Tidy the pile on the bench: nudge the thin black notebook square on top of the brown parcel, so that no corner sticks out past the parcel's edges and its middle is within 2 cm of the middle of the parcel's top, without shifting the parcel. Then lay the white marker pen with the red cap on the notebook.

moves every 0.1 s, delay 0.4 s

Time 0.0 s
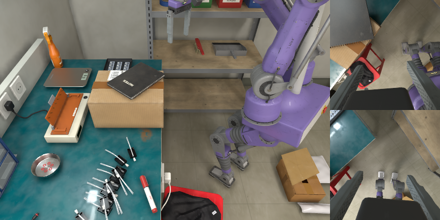C544 R518612554500600500570500571080e609581523 L516607461500600500570500571080e617555444

hold
L495505495
L487513487500499500500
L480521479500498500500
L475526473500498500500
L472528470500498500500
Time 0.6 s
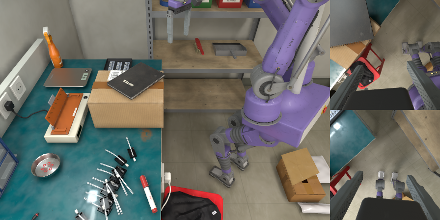C544 R518612554500600500570500571080e609581523 L515607461500600500570500571080e617555444

L471529470500498500500
L471529470499498500500
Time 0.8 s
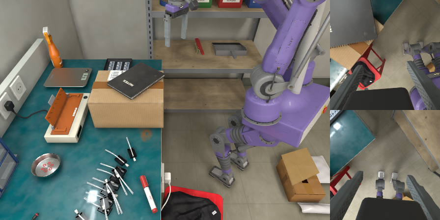C544 R518612554500600500570500571080e609581523 L512611458500600500569500572080e615555445

L471529470499498500500
L472529470500498501500
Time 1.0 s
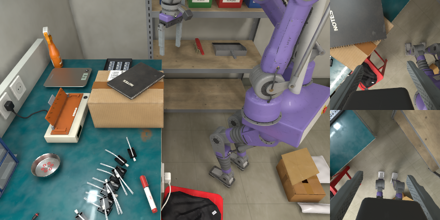C544 R518612554500600500570500571080e609581523 L506617451500600500568500573080e611555446

L472528471500497501500
L476524475
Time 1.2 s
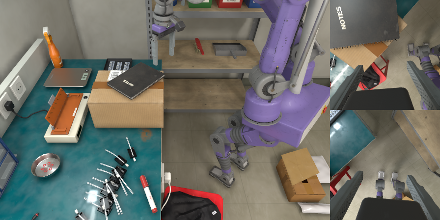C544 R518612554500600500570500571080e609581523 L500623445500600501567499574080e605554448

L482519481499499500500
L489511489
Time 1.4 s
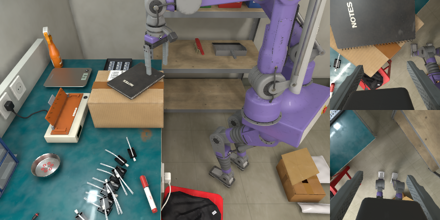C544 R518612554500600500570500571080e609581523 L494630438501600500566499575080e598555448

L496504495
hold
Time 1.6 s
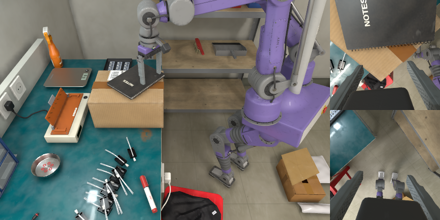C544 R518612554500600500570500571080e609581523 L488636432500600501564499576080e591556447

hold
L500501501
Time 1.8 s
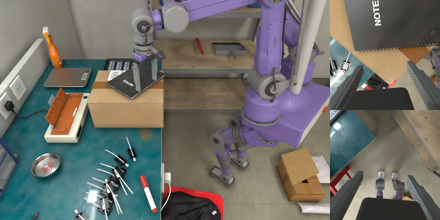C544 R518612554500600500570500571080e609581523 L485639428500600500564500577080e586556446

L500511501
L500522501
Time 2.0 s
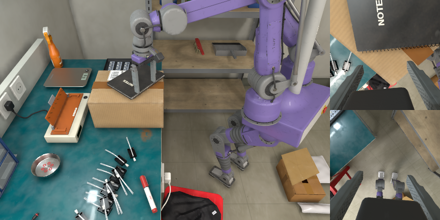C544 R518612554500600500570500571080e609581523 L484640428500600500564500577080e584557446

L499525500
L499522501
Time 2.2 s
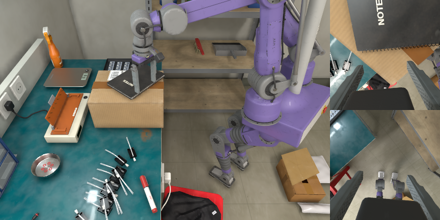C544 R518612554500600500570500571080e609581523 L484640428500600500564500577080e584557446

L496513503
L492504506
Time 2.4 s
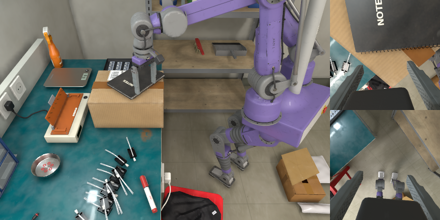C544 R518612554500600500570500571080e609581523 L484643428500600500564500577080e584557446

L486501505500505500500
L480500504500511500500
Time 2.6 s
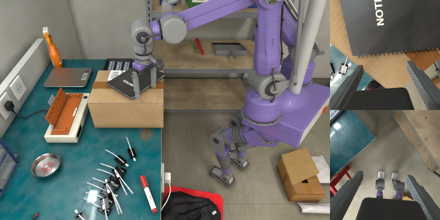C544 R518612554500600500570500571080e609581523 L484649428500600500564500577080e582557445

L478500503500513500500
L478500504500513500500
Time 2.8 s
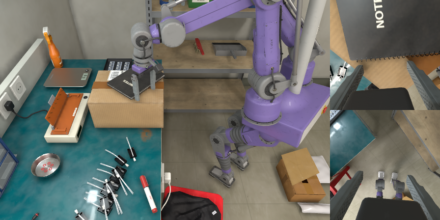C544 R518612554500600500570500571080e609581523 L483651429500600500564500577080e581558445

L480500505500513500500
L481500506500512500500
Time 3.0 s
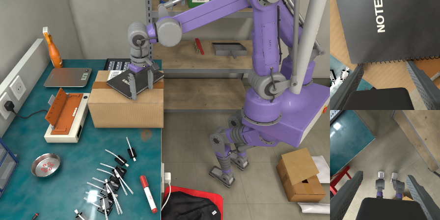C544 R518612554500600500570500571080e609581523 L479651430500600500568500573080e578558445

L482500506500511501500
L483500507500511501500
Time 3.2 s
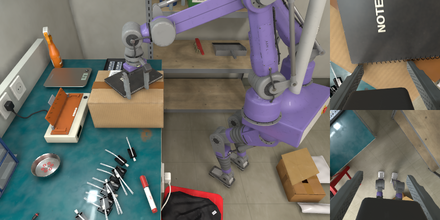C544 R518612554500600500570500571080e609581523 L476651430500600500573500568080e574560445

L484500507500511500500
L485500507500510500500
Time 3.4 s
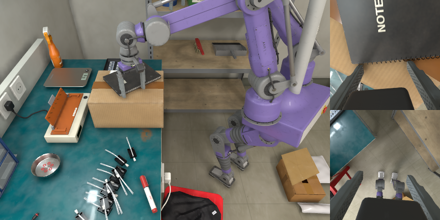C544 R518612554500600500570500571080e609581523 L470651431500600500581500559080e570561444

L486500508500509500500
L487499507501508500500
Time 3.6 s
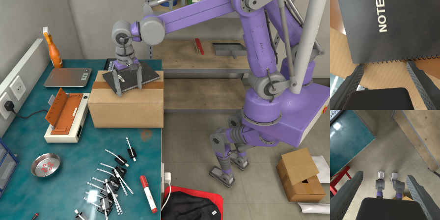C544 R518612554500600500570500571080e609581523 L466651433500600500586500552080e567563444

L493491503501505500500
L499483503
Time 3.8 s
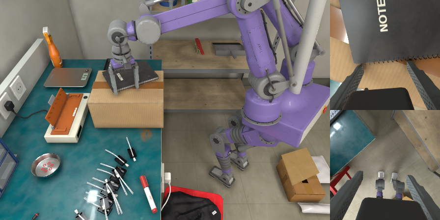C544 R518612554500600500570500571080e609581523 L464651434500600500589500546080e564564444

L503485519
L505492538
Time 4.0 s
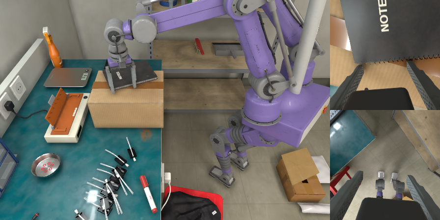C544 R518612554500600500570500571080e609581523 L460651436500600500592500538080e562566444

L506495550
L506495553
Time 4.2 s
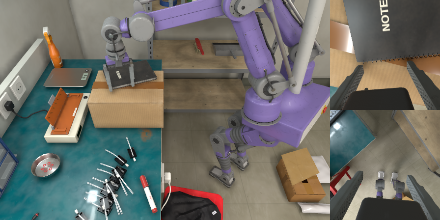C544 R518612554500600500570500571080e609581523 L459649436501600500593499536080e560567444

L506496553
L506496553
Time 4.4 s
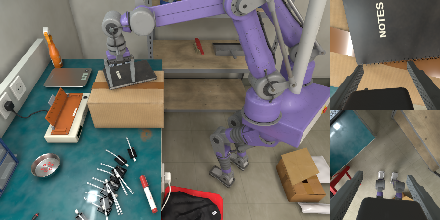C544 R518612554500600500570500571080e609581523 L460645442500600500593500536080e561566445

L506495554
L506496551
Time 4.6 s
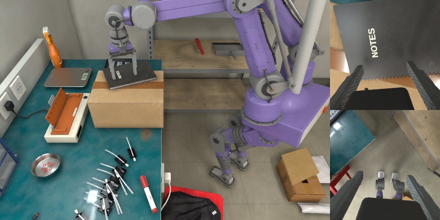C544 R518612554500600500570500571080e608581523 L461644453500600500593500536080e563565448

L505497542
L504497530
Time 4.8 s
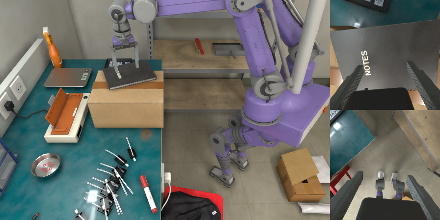C544 R518612554500600500570500571080e608581523 L462643465500600500593500536080e564565450

L502498516
hold
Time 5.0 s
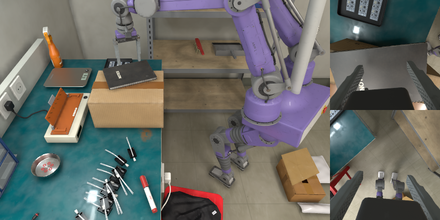C544 R518612554500600500570500571080e608581523 L463643474500600500593500536080e564566453

hold
hold
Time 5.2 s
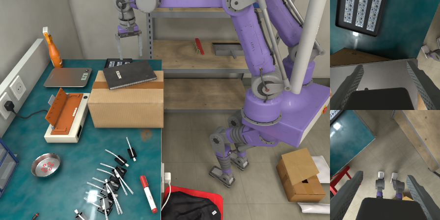C544 R518612554500600500570500571080e608581523 L464642485500600500593500536080e563567455

hold
L502510501
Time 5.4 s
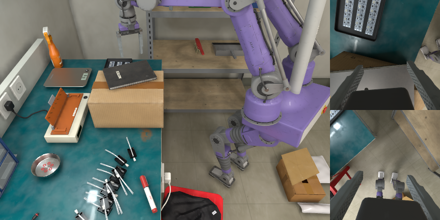C544 R518612554500600500570500571080e609581523 L464641488500600500593500536080e563567456

L503519503500499500500
L502522503
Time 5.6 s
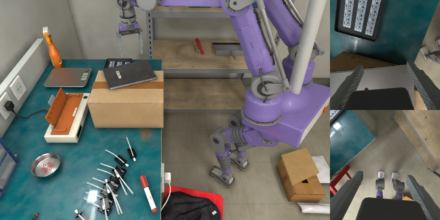C544 R518612554500600500570500571080e609581523 L464641487500600500593500536080e563567457

L501520500
L502512495
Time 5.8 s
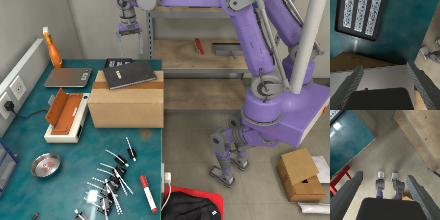C544 R518612554500600500570500571080e609581523 L464642487500600500593500536080e563567456

L504504490
L507500486500504500500
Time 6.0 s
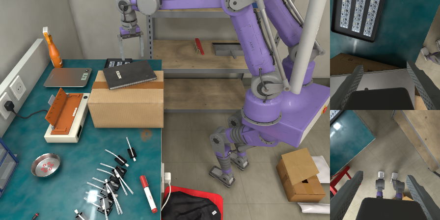C544 R518612554500600500570500571080e609581523 L465647488500600500593500537080e563567457

L510500484499508500500
L510500483499509500500
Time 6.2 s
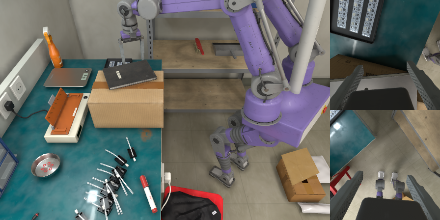C544 R518612554500600500570500571080e609581523 L465651488500600500593500537080e563568457

L510499483500509500500
L509499483500509500500
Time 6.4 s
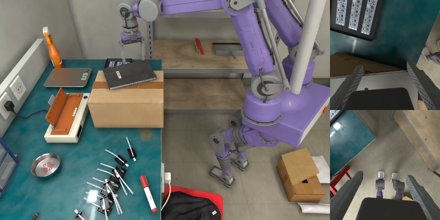C544 R518612554500600500570500571080e609581523 L466651486500600500593500536080e563567456

L508500484500509500500
L507500484500508500500
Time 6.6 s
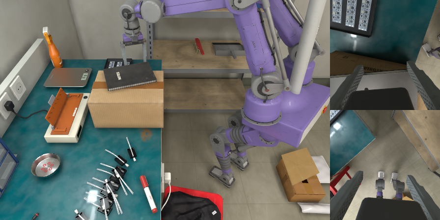C544 R518612554500600500570500571080e608581523 L468651483500600500595500531080e566565455

L506500484500508500500
L505500485500508500500
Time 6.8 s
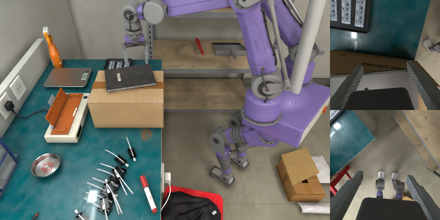C544 R518612554500600500570500571080e608581523 L471651478500600500597500523080e568564454

L504500486500507500500
L504500486500506500500
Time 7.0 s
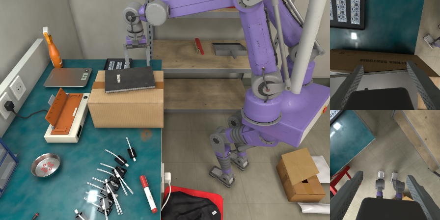C544 R518612554500600500570500571080e608581523 L473651475500600500599500516080e570563453

L504499488499506500500
L502490493499504500500
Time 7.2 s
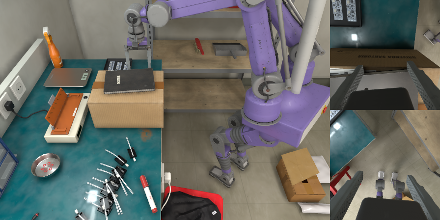C544 R518612554500600500570500571080e608581523 L474651471500600500599500510080e572562452

L501481499
L500478502
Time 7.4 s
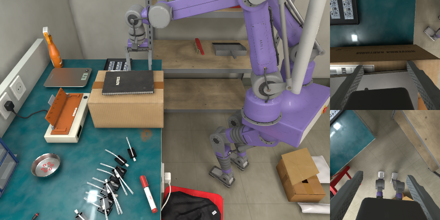C544 R518612554500600500570500571080e608581523 L475651469500600500600500505080e573561451

L500479503
L500487502
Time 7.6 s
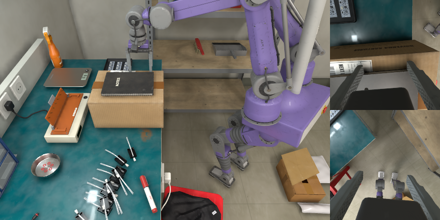C544 R518612554500600500570500571080e609581523 L476650466500600500600500501080e575560451

hold
hold
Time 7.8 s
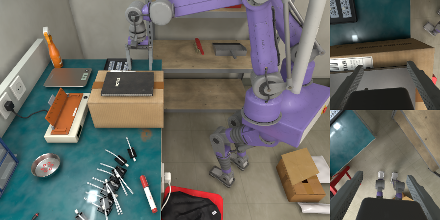C544 R518612554500600500570500571080e608581523 L476645466500600500600500501080e576560450

L500500500
L500500497500500500496
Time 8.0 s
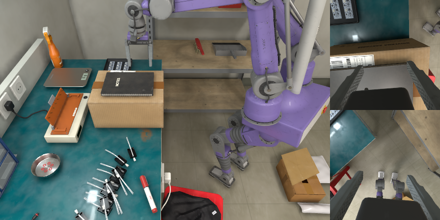C544 R518612554500600500570500571080e608581523 L476641467500600500600500501080e577560450

L502500483500499500500
L503500466500497500490
L504499452501496500500
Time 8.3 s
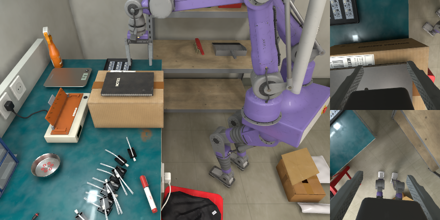C544 R518612554500600500570500571080e609581523 L476641467500600500600500501080e577560450

L505500444500495500495
L506503441500495500500
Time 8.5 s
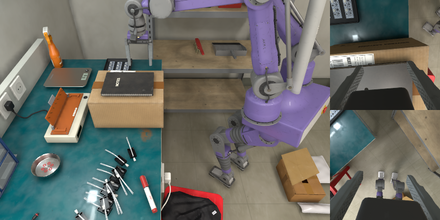C544 R518612554500600500570500571080e609581523 L476641466500600500600500501080e577560450

L506507442500495500497
L506512443499495499500
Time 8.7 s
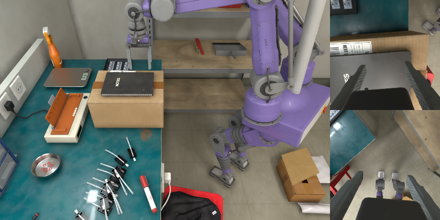C544 R518612554500600500570500571080e608581523 L477641457500600500600500504070e578559449

L505516443499495499496
L505519444499495500500
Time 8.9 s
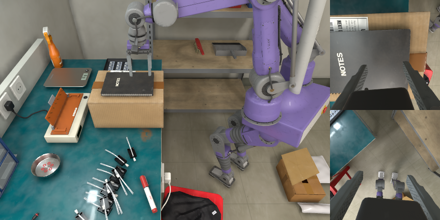C544 R518612554500600500570500571080e609581523 L478641444499600500600500507065e580558447

L505521445499495500497
L505521445500495500500
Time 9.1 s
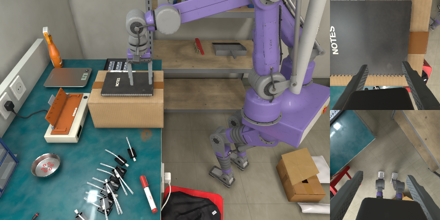C544 R518612554500600500570500571080e609581523 L479643432500600501599500511062e580558446

L505521445500495500497
L505521445499495500500
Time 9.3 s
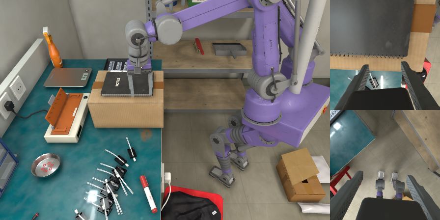C544 R518612554500600500570500571080e609581523 L481647419500600500599500515058e579558444

L506520445499495500496
L506520445499495500500
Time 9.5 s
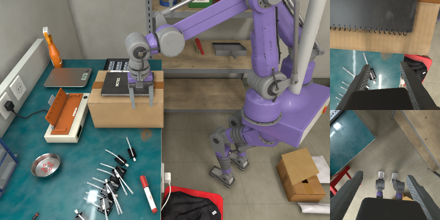C544 R518612554500600500570500571080e609581523 L482651407500600500598500519055e576559441

L505521445500495500497
L505521445500495500500
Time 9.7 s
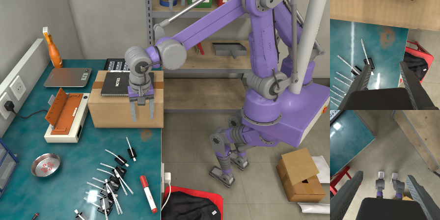C544 R518612554500600500570500571080e609581523 L483656395500600501597500522052e572560438

L505521445499495499497
L506521445499495499500
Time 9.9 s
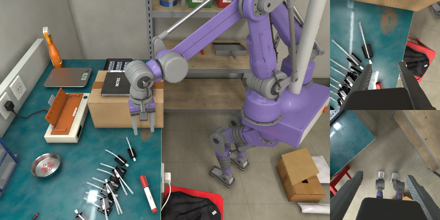C544 R518612554500600500570500571080e609581523 L484659386500600500597500525048e569562433

L505520447499495500500
L504516456500496500500
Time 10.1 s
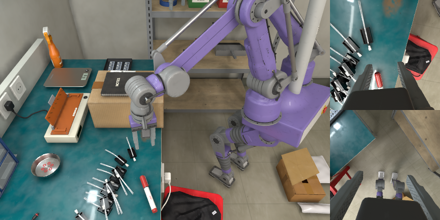C544 R518612554500600500570500571080e609581523 L486665371499600501595500530045e564564428

L503512468500497500500
L502506483
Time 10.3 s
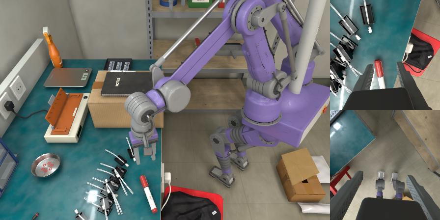C544 R518612554500600500570500571080e609581523 L487670359500600500594500533042e561568421

L501501495499500500497
L500499500499500500497
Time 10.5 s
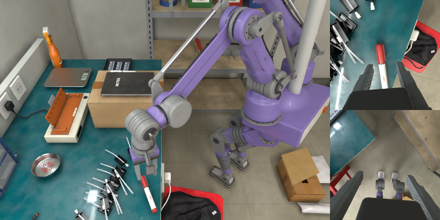C544 R518612554500600500570500571080e609581523 L488674348500600500593500537042e557572414

hold
hold
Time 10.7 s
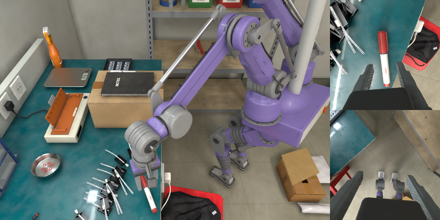C544 R518612554500600500570500571080e609581523 L489676342500600501592500539042e556575409

L500500500
L500500500
